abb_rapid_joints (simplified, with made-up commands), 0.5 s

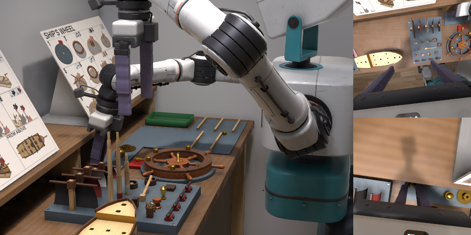R joints 94 5 -89 62 -99 85 -123, 605 -12 15, 24 0 -97, -1 -100 0, 24. L joints 155 46 -122 90 132 -110 39, 380 290 289, 0 0 -100, 0 -100 0, 128. Torso joints 214. Base. Camera 1 1392 584, 25 -93 -27, -97 -26 -1
T_ROB_R: MoveAbsJ [93.5,5.3,-89.3,61.5,-99.0,84.8,-123.1], v10, fine, tool0;
T_ROB_R: g_MoveTo 23.9;
T_ROB_L: MoveAbsJ [155.2,46.3,-121.5,90.2,132.0,-109.7,39.1], v10, fine, tool0;
T_ROB_L: g_MoveTo 128.0;
Set_torso [214.2];
Set_base [0.0,0.0,0.0];

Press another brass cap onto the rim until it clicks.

T_ROB_R: MoveAbsJ [94.9,5.3,-88.7,61.4,-98.2,86.1,-123.3], v20, fine, tool0;
T_ROB_R: g_MoveTo 0.0;
T_ROB_L: MoveAbsJ [155.3,46.3,-121.5,90.2,132.0,-109.7,39.1], v10, fine, tool0;
